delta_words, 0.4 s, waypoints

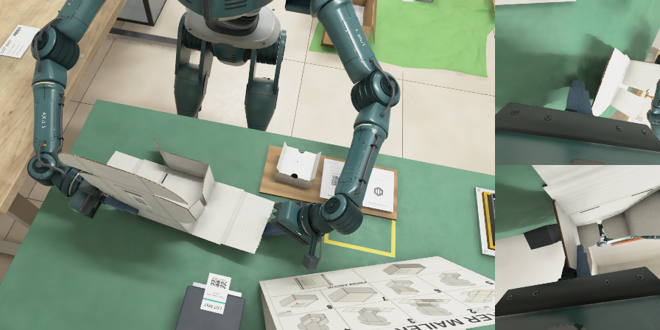R -229 756 300, 92 19 -34, 36 -7 93, 1. L 65 806 269, -65 75 10, -72 -65 24, 0. Base. Camera 829, 3 88 48, 100 -3 0

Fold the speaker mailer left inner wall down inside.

R down 1 tipaway 0 close 1 L left 1 up 5 tipaway 1 tipleft 2 open 1
